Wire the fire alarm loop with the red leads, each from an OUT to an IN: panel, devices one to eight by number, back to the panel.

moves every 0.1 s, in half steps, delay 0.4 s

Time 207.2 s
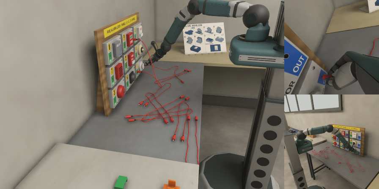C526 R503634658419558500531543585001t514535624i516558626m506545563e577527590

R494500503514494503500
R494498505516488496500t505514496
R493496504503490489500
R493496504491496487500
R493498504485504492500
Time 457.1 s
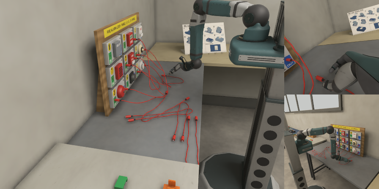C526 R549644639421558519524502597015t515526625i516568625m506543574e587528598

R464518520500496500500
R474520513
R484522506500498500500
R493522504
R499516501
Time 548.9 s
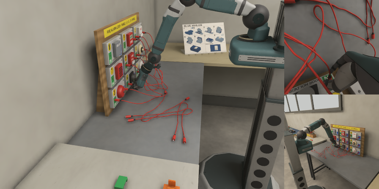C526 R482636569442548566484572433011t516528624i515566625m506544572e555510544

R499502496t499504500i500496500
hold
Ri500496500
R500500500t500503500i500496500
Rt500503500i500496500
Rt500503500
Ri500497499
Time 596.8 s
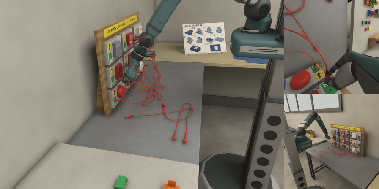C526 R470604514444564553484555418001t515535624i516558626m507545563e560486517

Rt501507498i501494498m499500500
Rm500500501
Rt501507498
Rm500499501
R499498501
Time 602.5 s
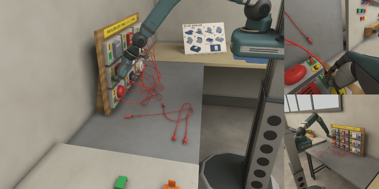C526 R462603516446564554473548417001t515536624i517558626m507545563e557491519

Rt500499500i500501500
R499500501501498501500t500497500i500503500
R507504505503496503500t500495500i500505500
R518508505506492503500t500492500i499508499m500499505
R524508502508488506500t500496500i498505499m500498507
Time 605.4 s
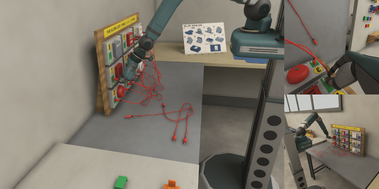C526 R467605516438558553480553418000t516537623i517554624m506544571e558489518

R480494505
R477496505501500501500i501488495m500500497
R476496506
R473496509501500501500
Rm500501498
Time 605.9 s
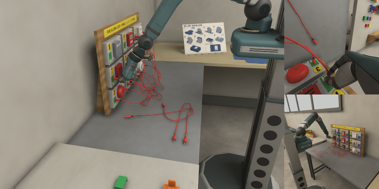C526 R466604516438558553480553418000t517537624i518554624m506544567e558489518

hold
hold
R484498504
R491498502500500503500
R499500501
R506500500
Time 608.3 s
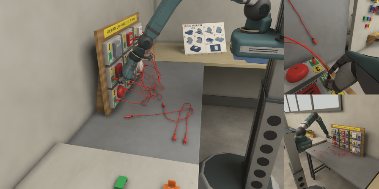C526 R466604516438558553480554418011t515528624i515566625m507544574e559489518

R580488481497496500500
R580496487492506497500
R574502498485518495500t500499500
R565512511475534493500
R556520522468546491500i500501500
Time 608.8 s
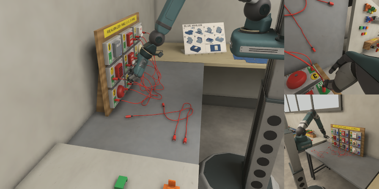C526 R479599510435557550484554417011t515528624i515566625m507544574e565479516

R551524529462554491500
R551526532462558491500
R549528533461560493500
R548532535461562493500t500499500i500501500
R545542537461562493500
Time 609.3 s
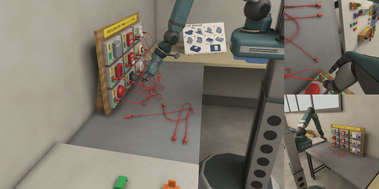C526 R500602512452571551463536415013t515527624i515566625m507544574e570472516

R542552540462562494500
R539562540463562496500
R536572540463562496500t501500500
R534578540465560497500
R529580538469556499500
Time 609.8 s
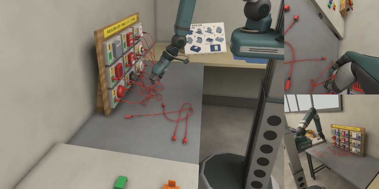C526 R515612520485591539420512441014t514527624i515567625m507544574e568474521

R526576531479540500500
R517566522487524501500
R509538510494512500500
R503512503
hold
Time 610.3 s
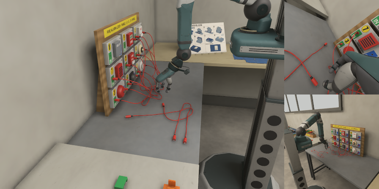C526 R525633529502599511401503489014t515527624i515567625m507544574e558489529

hold
hold
R493522495500498500500
R488544490500496500500
R489548488
R492538491
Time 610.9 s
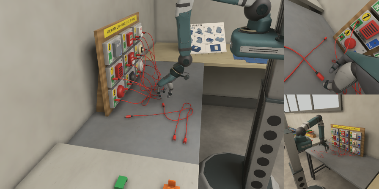C526 R526640531503600507400503497014t515527624i515567625m507544574e554498532

R496528496
R499522499501498501500
R500512500
R503504500500500500500
Rt500504500i500496500
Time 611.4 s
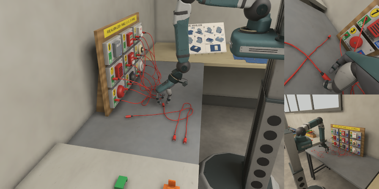C526 R524649529503600507400503495014t515527624i515567625m507544574e551507531

hold
Rt500504500
R503504500t500504500i501494500
Ri501494500
Rt500503500i501493499
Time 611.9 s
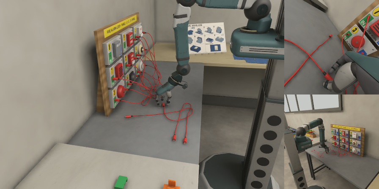C526 R524652529502600507400502494013t515527624i515567625m507544574e551510531

Rt500503500i501492499
Rt500503500
Rt500499500i501494500
Rt500502500i501497499m500500499
Rt500502499m500500498
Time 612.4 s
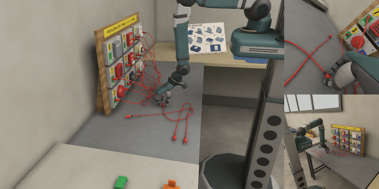C526 R523652529501600507400502494006t516533624i515563626m507544574e551510530

Rt500505499i501496498m500500497
hold
Rm500500498
hold
R501504499507490499500
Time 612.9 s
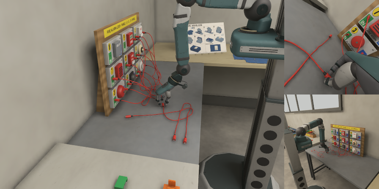C526 R524652529501600507400502494003t515533625i516559626m507544574e551510530

R500504497517474501500
R497502494525464504500
R496502493528460507500
R498502491529458508500
R498502491529460511500
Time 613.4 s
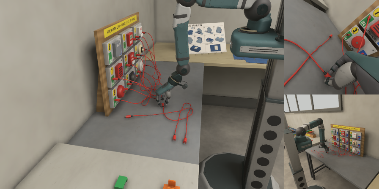C526 R524652529501600509400502492002t515534624i516559625m507544571e551510530

R499504493529462514500
R499504493529464517500
R502504493529466520500
R502504493530468521500
R502506493529470523500
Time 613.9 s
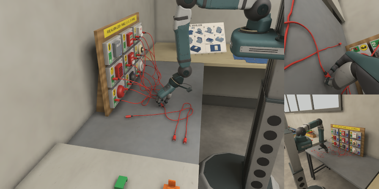C526 R522652528489595530408502460002t515534625i516559625m507544571e550512527

R502506496529472525500
R503504497523480522500
R501502499511490512500
hold
hold
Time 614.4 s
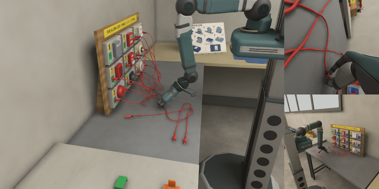C526 R521652527458577547427502431002t515534625i516559625m507544571e549521523

Rt502506498i500496499
Rt502507498i500494499m500500498
Rt502508498m500500497
R500498500i501493498
R500484500m500500497
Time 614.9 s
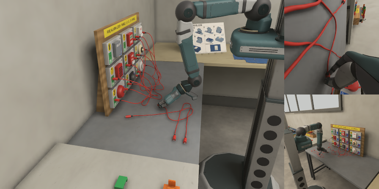C526 R521652527446567550434503425002t515534624i516559625m507544571e549526522

R500468500t501507498m500500497
R499450501501500499500
R497438503504498499500
R492430510513492493500
R487424515522486485500
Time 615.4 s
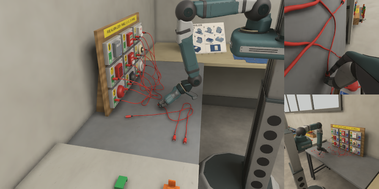C526 R521652527446568550434503425002t516535624i516559626m507544568e549525522

R482422522529482481500i501492498
R480424526531480480500t501509497i502491497m500500499
R476428527531478477500t500508498i501492498m500501498
R473432527529476476500t500509497i501491497
R470440530528476477500t501511497i501490497
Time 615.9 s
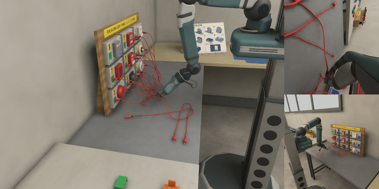C526 R520636528446566553437511423002t516535624i516559626m507544565e552504523

R467446533526476479500t501512496i502488496
R463454531524476478500t501513496i502487496m500500499
R459462529519478480500t501509497i502491497
R452470528513484485500t501507498i501493498
R446480527509490489500
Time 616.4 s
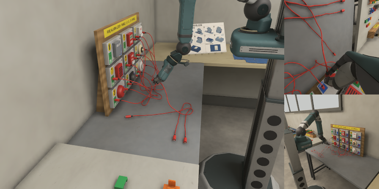C526 R513614535447560560463547420002t516535624i516558626m507545564e563480527

R441488524505496493500t501508498i501492498m500500501
R438496521
R434500520500502500500i502490497
R434500520500504500500t500506498i501492497
R434500520t500507498
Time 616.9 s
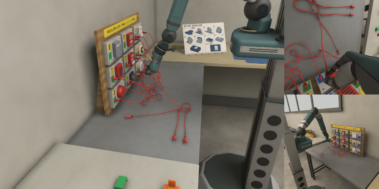C526 R500604543446559560485564424002t516535624i516559626m507545563e567474530

R437500517
R463500510
R489498502i501494498
R500498500
Rm500499501
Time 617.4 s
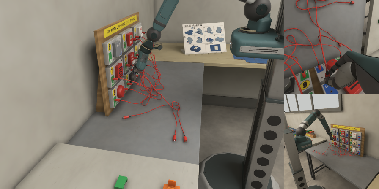C526 R484604548448559561485565425002t516535624i516558626m507545564e562481533

Ri501493498
hold
hold
R527500491
R553500484
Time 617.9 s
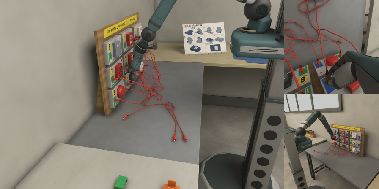C526 R478604550448559562485565425002t516535624i516559626m507545564e561484533

R562502481499500501500
R556508478498502504500i501492498
R545518475494506508500i501493498
R534532472490512509500t501508497i502491497
R523546466484516515500t500507498i501493498m499500499
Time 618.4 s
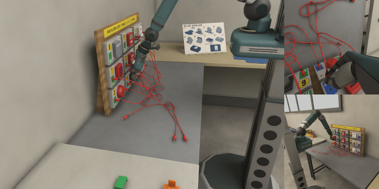C526 R483604548447559561485565425002t516535624i516559626m507544565e563481533

R515554460481520520500
R509560457476522522500t501508498i501493498
R505564455472524523500
R503564453471524524500t501509497i501491497
R503564453469520523500t500510497i501489496
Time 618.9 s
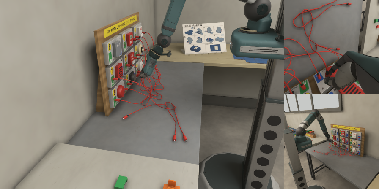C526 R494611541447559561473557422002t516535624i516558626m507544565e562481530

R505564455468518521500t500511497i502487496m500501499
R506562459469518520500t501513496i503486495
R504558466474512516500t501514496i502485495
R504554475481508512500t501515495
R502548485490504507500
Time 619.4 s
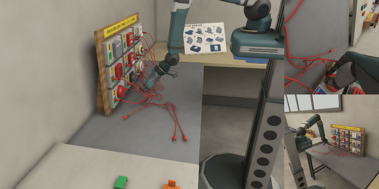C526 R496628529447563557447528420001t516535624i516558626m506544564e554498524

R502544493t501511497i502489496
R502538496499500501500t500507498i501492498
R501532499m500499501
R501524499t501508498
R500518500t501509498i502490497
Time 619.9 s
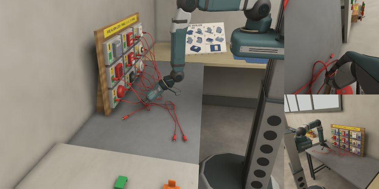C526 R497644521445567549436503423001t515535624i516558626m506545563e550516520

Rt502511497i502488496
R500508500t502512496i502487495m500501499
Rt503513496i502485495
Rt504514495i503484494
hold
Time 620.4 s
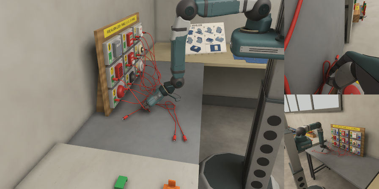C526 R497651521444567549436502423000t513536624i516558626m506544564e550524520

R499500501500500500500t504514496
hold
hold
R500504500
hold
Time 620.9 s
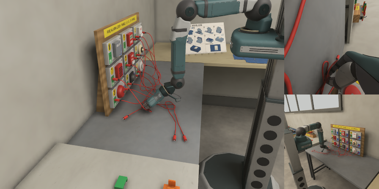C526 R497651521444567549436502423000t513537624i516557626m506545563e550525520

Rt503510497i501489496m500499501
R497506500t503500499i500499498m500497504
R497508500t502491500i499508499m500499509
R499506501t502490500i499510499m500499506
Rt502489501i499510500
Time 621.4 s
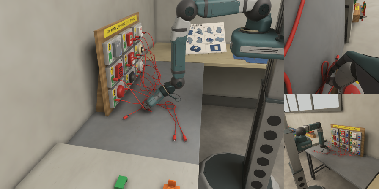C526 R497651521444567548436502423000t513537624i516557626m506545563e550524520

Rt502491501i500508501m500500502
Rt502492501m500500502
Rt501493500i500504500m500500502
Rm500500502
Rm500500502
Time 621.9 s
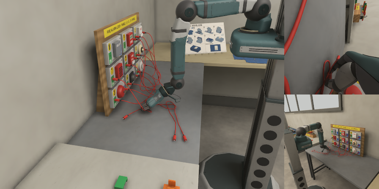C526 R497652521444567549436502423009t515530624i515565625m506543570e550525520

Rt500505500i500494499m500500501
Rt500511498i501489498m500500497
Rt501515497i502486497
R500498500m500500497
R500488500t501505499i501495499m500500497
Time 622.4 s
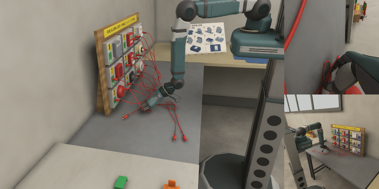C526 R497652521444567549436502423017t515525624i515570625m506543573e550525520

R501472499t500498501i499502501m500500497
R510466496t500497501i499503501m500500497
R520468495501498499500t500498501m500501498
R529472493501498499500t500493501i499505501m500500506
R530474491500498500500i499505501
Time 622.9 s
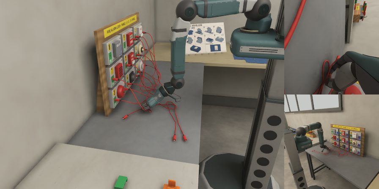C526 R497652521444567549436502423002t515534622i517560623m506543570e550524520

R520482492500498500500
R509494498
Rm500501501
hold
hold
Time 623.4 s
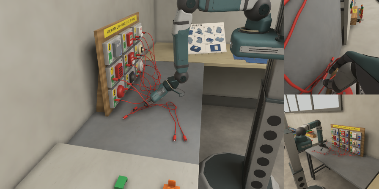C526 R502643519444568548437503422011t515528624i515566625m507543572e550515518

hold
hold
R499500499
hold
R500500500
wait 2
R486486502485512487500
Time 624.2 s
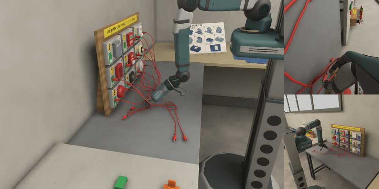C526 R503642519443568547438503422014t515526624i515568625m507544574e551514518

R474472505472526472500
R471470507466534469500
R476474509464538473500
R478480512464542479500
R482486513464544484500
R485492516462546488500
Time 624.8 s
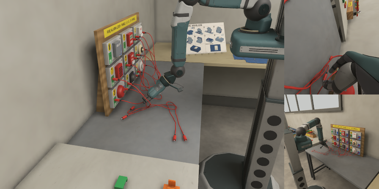C526 R501640519455577545431502428015t515526624i515568625m507544574e552508519

R489494518464548490500
R491494519464550490500
R491494519464550493500
R492498518465550494500
R492498518465548497500
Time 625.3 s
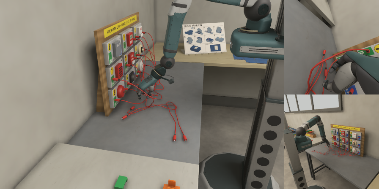C526 R497636522488597523406496465015t515526624i515568625m507544574e553500524

R491500519466548501500
R492502518467546506500
R493504520467546508500
R493506520467546511500
R492508518467542517500
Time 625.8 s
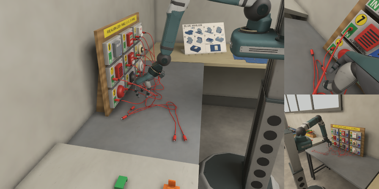C526 R495635525497600495400498509015t515526624i515568625m507544574e554500528

R492510518467540520500
R494510517465540518500
R494510514467536517500
R495506510480522513500
hold
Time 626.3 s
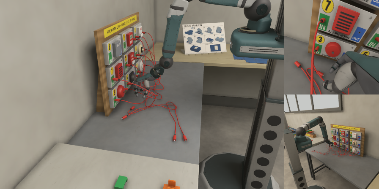C526 R492636529477591466415499553015t515526624i515568625m507544574e552504532

hold
hold
hold
R483506494500500500500t500502500i500497500
R468512486499498501500t500506499i501493499m500500498
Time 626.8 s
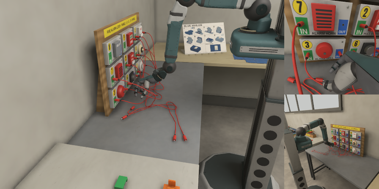C526 R490637531459580456428502570015t515526624i515568625m507544574e551510534

R463514483497498503500t500502500i500497500m499500500
R464514484t500506499i501494498m500500498
R469516487t500498501i500503501m500500501
R475518490499500501500
R485522495i499504501
R492524500
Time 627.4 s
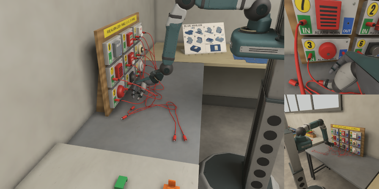C526 R484639528459579454428502569009t515530624i516563625m506544573e550514533

R499524501
R501522501
R503518497
R507516496500500500500
R506514495
